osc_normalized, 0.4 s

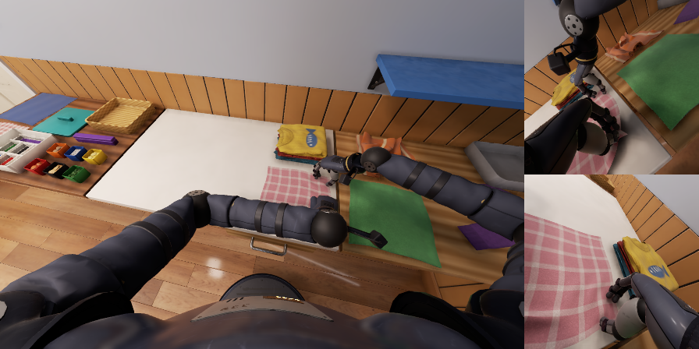R 517 -240 815, 0 0 -100, 77 64 -1, 34, tips 15 22 124, 23 72 126, 6 71 125, -10 40 66, -22 39 60. L 341 -199 843, 1 -8 -100, -94 35 -4, 0, tips 17 -44 122, 24 -56 125, 6 -51 123, -11 -43 56, -22 -42 51. Base. Head 0 53. Camera 122 0 1377, 60 0 -80, 0 -100 0

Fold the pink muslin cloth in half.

[0.003, 0.001, 0.000, 0.004, -0.006, 0.000, 0.96, 0.006, 0.135, -0.035, -0.008, -0.085, -0.018, -0.001, -0.077, -0.022, 0.000, 0.002, -0.017, 0.005, 0.000, -0.019, 0.000, 0.000, 0.000, 0.000, 0.000, 0.000, 0.99, 0.000, 0.000, 0.000, 0.000, 0.000, 0.000, 0.000, 0.000, 0.000, 0.000, 0.000, 0.000, 0.000, 0.000, 0.000, 0.000, 0.000, 0.000, 0.000, 0.000]
